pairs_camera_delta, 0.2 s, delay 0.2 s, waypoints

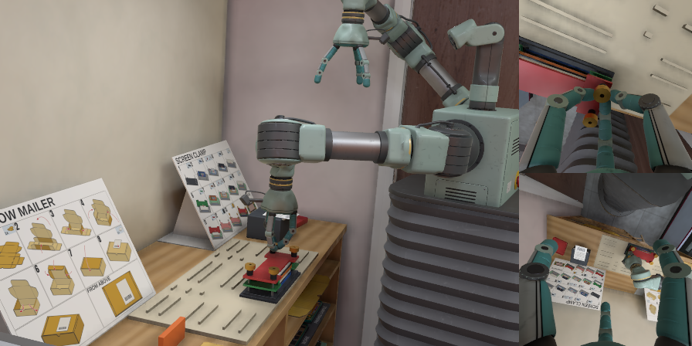R 241 -253 1618, -5 98 20, -53 14 -83, 142, tips 0 -82 147, 71 41 147, -71 41 147. L 46 185 1554, -5 98 20, -53 -20 83, 12, tips 0 14 144, 17 -14 145, -4 -3 145. Base. Camera 577, 6 -98 -20

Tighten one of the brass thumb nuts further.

R: position x=-1 y=+0 z=+1 rotation rx=-0.1 ry=+0.0 rz=+0.1 | L: position x=-4 y=-3 z=+2 rotation rx=+0.4 ry=+0.2 rz=+0.4 grip=-12 thumb thumb_x=-1 thumb_y=-8 thumb_z=-4 index index_x=-12 index_y=+12 index_z=-7 middle middle_x=+12 middle_y=+4 middle_z=-8 | base forward=+0 left=+0 turn_left=+0.0
